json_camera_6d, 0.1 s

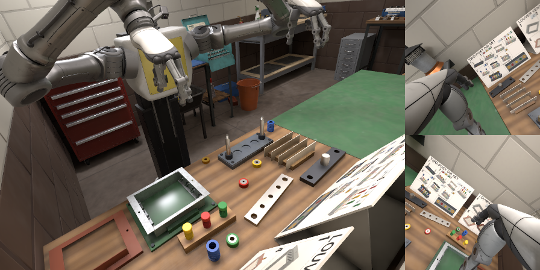R -71 -104 527, 13 84 53, 57 37 -73, 100, tips 9 -6 134, 26 109 136, 7 111 135, -10 44 72. L 335 -309 730, 13 84 53, -58 -37 72, 100, tips 9 6 134, 26 -109 136, 7 -110 135, -11 -43 71. Base. Camera 534, -13 -84 -53
{"right": {"position": [-0.071, -0.104, 0.527], "rotation": [0.809, -0.399, 0.432, 0.574, 0.374, -0.729], "gripper": 0.100, "thumb": [0.009, -0.006, 0.134], "index": [0.026, 0.109, 0.136], "middle": [0.007, 0.111, 0.135], "ring": [-0.010, 0.044, 0.072]}, "left": {"position": [0.335, -0.309, 0.730], "rotation": [-0.803, 0.403, -0.438, -0.581, -0.370, 0.725], "gripper": 0.100, "thumb": [0.009, 0.006, 0.134], "index": [0.026, -0.109, 0.136], "middle": [0.007, -0.110, 0.135], "ring": [-0.011, -0.043, 0.071]}, "base": [0.000, 0.000, 0.000]}

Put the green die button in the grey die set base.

{"right": {"position": [-0.055, -0.065, 0.520], "rotation": [0.847, -0.372, 0.380, 0.516, 0.402, -0.757], "gripper": 0.084, "thumb": [0.011, 0.004, 0.134], "index": [0.026, 0.101, 0.135], "middle": [0.007, 0.101, 0.135], "ring": [-0.010, 0.044, 0.071]}, "left": {"position": [0.359, -0.321, 0.743], "rotation": [-0.803, 0.403, -0.439, -0.581, -0.369, 0.725], "gripper": 0.083, "thumb": [0.011, -0.004, 0.134], "index": [0.026, -0.099, 0.136], "middle": [0.007, -0.100, 0.135], "ring": [-0.010, -0.043, 0.072]}, "base": [0.000, 0.000, 0.001]}
